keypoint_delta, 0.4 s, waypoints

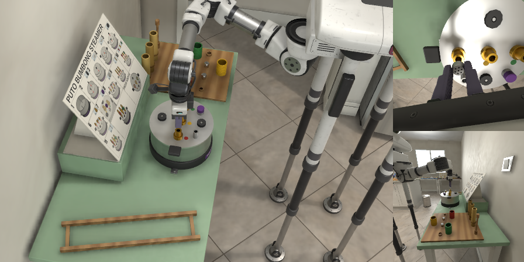R 3 1271 1081, 0 100 0, -3 0 100, 21. Base. Camera 1481, 4 77 63, 100 -5 0

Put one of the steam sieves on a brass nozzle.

R501520500500499519501499480 B500501500
